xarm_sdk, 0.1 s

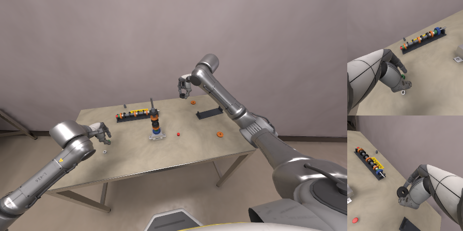R 697 -178 977, -2 8 -100, 93 36 1, 20, tips 15 26 134, 17 76 135, 7 48 68, -11 47 60. L 549 249 859, -2 -18 -98, -99 -12 4, 16, tips 15 -28 135, 17 -73 135, 6 -47 80, -11 -44 71. Base. Camera 135 -15 1403, 68 -13 -72, -19 -98 0
right.set_servo_cartesian([696.7, -177.8, 977.5, 179.5, -5.0, 111.0])
right.set_gripper_position(164)
right.move_thumb(14.5, 25.9, 133.7)
right.move_index(16.5, 76.1, 135.4)
right.move_middle(7.0, 48.2, 67.8)
right.move_ring(-10.7, 47.1, 60.1)
left.set_servo_cartesian([549.0, 249.2, 858.7, 177.8, -10.1, -82.7])
left.set_gripper_position(131)
left.move_thumb(14.8, -27.9, 134.5)
left.move_index(16.8, -72.8, 135.2)
left.move_middle(6.4, -47.4, 80.4)
left.move_ring(-10.8, -43.6, 71.4)
base.move(0.0, 0.0, 0.0)

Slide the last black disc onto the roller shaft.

right.set_servo_cartesian([675.0, -134.5, 1006.6, 180.0, -5.3, 118.4])
right.set_gripper_position(42)
right.move_thumb(14.5, 36.9, 132.1)
right.move_index(17.7, 65.1, 133.3)
right.move_middle(7.0, 48.1, 67.5)
right.move_ring(-10.7, 47.2, 60.1)
left.set_servo_cartesian([536.1, 283.7, 831.7, 178.4, -7.1, -74.8])
left.set_gripper_position(133)
left.move_thumb(15.1, -27.8, 134.5)
left.move_index(16.5, -73.3, 136.0)
left.move_middle(6.2, -47.5, 80.5)
left.move_ring(-10.8, -43.6, 71.5)
base.move(0.1, 0.2, 0.0)
